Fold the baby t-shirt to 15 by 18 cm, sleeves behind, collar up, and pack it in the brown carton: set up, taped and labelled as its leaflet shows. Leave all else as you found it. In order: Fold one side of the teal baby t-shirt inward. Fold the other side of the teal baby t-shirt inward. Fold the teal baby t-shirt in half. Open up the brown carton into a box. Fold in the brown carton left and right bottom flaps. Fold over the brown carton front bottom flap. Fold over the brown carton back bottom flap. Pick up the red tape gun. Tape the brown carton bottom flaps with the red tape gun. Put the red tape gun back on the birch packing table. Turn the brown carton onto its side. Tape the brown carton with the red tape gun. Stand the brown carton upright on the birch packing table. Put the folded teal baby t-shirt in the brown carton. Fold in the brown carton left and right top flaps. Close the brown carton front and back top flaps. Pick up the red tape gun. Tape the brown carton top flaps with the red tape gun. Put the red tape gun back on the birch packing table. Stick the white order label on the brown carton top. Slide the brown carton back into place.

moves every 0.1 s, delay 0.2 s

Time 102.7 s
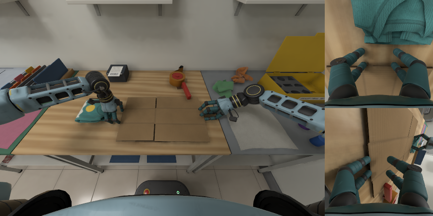C551 R554615334424565501435424500034t519475631i519525631m481525631r481474631e621558264 L440620335500600500501500600060t518538631i519462631m481462632r481538631e387550281 E500552

hold
Rt500501499
R499500499 Lm500499499
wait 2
R498499499r500501501
hold
R497499499
Rr500502500
Lr500501500
Lm500500501
R498500499 Lr500501501
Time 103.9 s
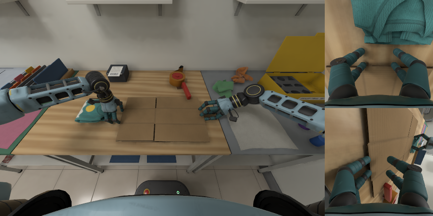C551 R554615334424565501435424500034t519475631i519525631m481525631r481474632e621558264 L440620335500600500501500600060t518538631i519462631m481462631r481538631e387550281 E500552

Rr500503499
hold
Lr500501500
R498500497 L500499497
R498500495 L500499496
R498500493 L500499494
R498499492 L500500492
R498499490 L500500490
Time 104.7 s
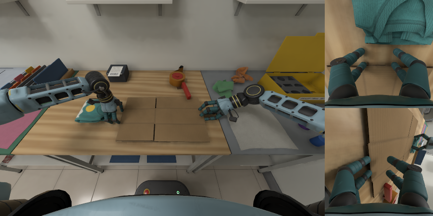C551 R554616334424565501435424500034t518475631i519525631m481525631r481475631e621558264 L439619334500600500501500600060t518538631i519462631m481462631r481539632e387550280 E500552

R498499489t501501500 L500500489r500500499
R499500489 L500500489
R499500488 L501500489m500499499
R499500489r500502499 L501500489
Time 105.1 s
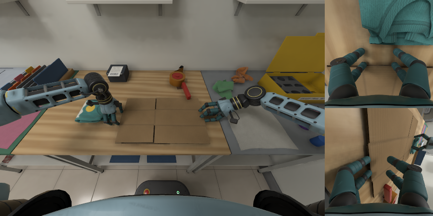C551 R554615331424565501435424500034t519475631i519525631m481525631r481475631e622557262 L439620332500600500501500600060t518538631i519462631m481463631r481539631e385550279 E500552

R499499488 L501500488m500498499r500499500
R498499489t499500500 L500499488m500498500
R498499488 L500499488
R498500488 L500499489
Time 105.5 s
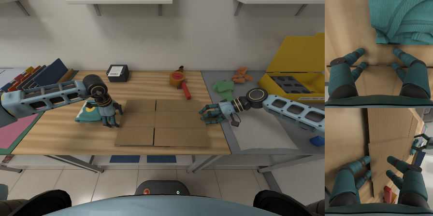C551 R554616328424565501435424500034t519475631i519525631m481525631r481475631e623557259 L439620329500600500501500600060t518538631i519462631m481462631r481539631e384551277 E500552

R499500489r500502500 L500500489
R499500490 L500500490
R499500491 L501500491
R499500492 L501500492
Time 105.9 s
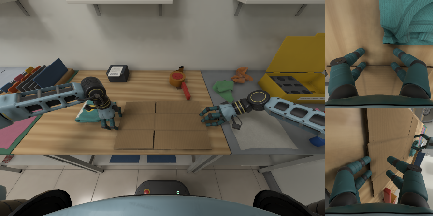C551 R554616325424565501435424500034t518475631i519525631m481525631r481475631e624557257 L439619325500600501501499600060t518538631i519462631m481461631r481538631e383551275 E500552

R499499493
L500499496
Lm500500501
Lr500501501
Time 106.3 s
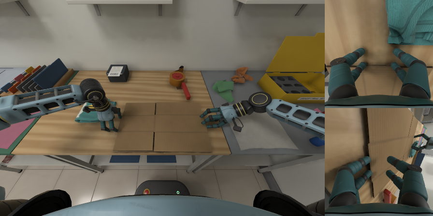C551 R554616322424565501435424500034t518475631i519525631m481525631r481475631e625556255 L439620323500600500501500600060t518538631i519462631m481461631r481538631e382551274 E500552

R499500499r500501500
Rt500501501r500501501 Lm500501500
hold
R498500499
R497500499t501501500
R496499499
R495499499
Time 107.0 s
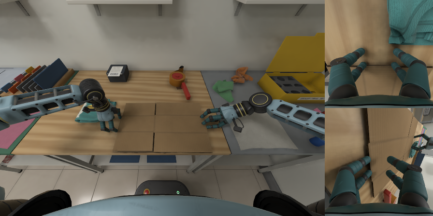C551 R554616322424565501435424500034t518475632i519525631m481525631r481475632e625556254 L439619323500600500501500600060t518538631i519462631m481462631r481538632e382551274 E500552

R496498499 Lr500500499
R496497499t500501499r500502499 Lm500500499
R497496499r500502499
R497494499
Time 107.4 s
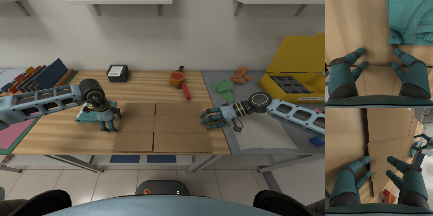C551 R554615322424565501435424500035t519474632i519525631m481525631r481474632e625556255 L439619323500600500501500600060t518538631i519462631m481462631r481538631e382551274 E500552

R497492499t499502499
R497491499
R497490498r500503499
R497489498i500498500m500498500r500504499
